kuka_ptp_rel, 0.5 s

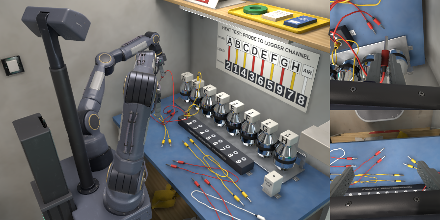R joints -49 20 5 94 -14 83 57, 307 33 346, 0 0 -100, 0 100 0, 110. L joints 35 52 53 38 -54 88 -31, 630 443 257, 20 -8 -98, 38 92 0, 12. Torso joints 511. Base. Camera -215 -931 1030, 44 72 -54, 83 -55 -5

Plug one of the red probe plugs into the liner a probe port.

L: PTP_REL {A1 2.10, A2 -0.04, A3 3.73, A4 4.38, A5 -0.03, A6 -24.90, A7 14.83}
L: GRIP(0.4)
